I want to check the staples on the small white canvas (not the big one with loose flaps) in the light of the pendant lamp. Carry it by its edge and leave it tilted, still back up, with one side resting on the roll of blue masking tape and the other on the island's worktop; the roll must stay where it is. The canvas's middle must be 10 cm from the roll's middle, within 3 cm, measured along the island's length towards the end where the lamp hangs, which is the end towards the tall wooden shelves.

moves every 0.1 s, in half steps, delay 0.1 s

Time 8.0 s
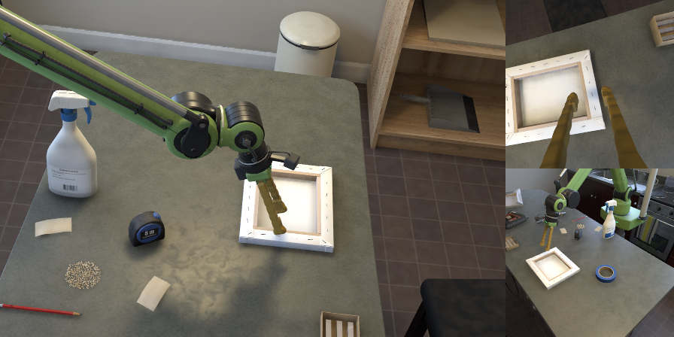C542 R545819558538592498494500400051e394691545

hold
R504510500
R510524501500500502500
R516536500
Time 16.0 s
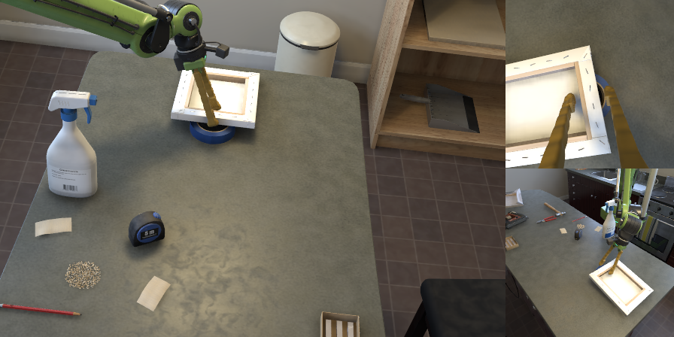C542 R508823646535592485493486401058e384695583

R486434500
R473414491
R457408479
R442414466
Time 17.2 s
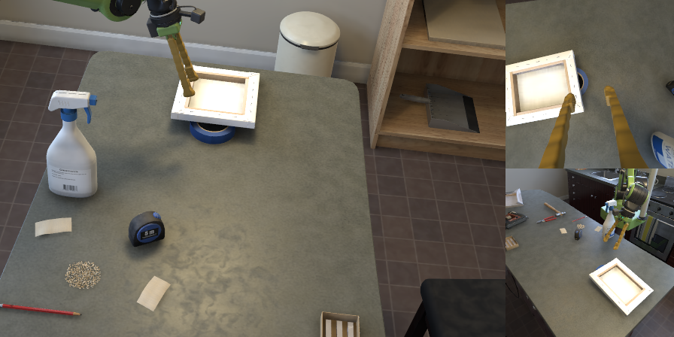C542 R493796637535592484492486401058e364679569

hold
hold
hold
hold
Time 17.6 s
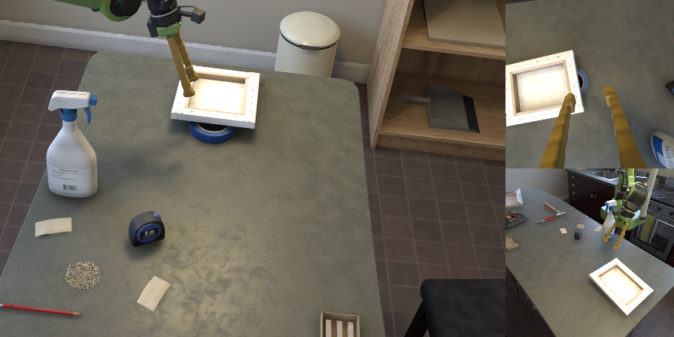C542 R493796637535592484492486401058e364679570

hold
hold
hold
hold
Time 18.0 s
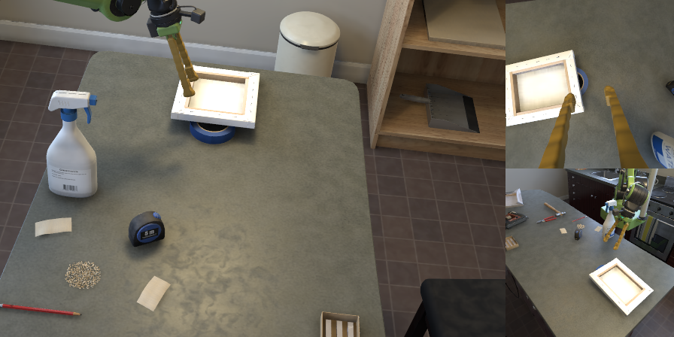C542 R493796637535592484492486401058e364679570

done
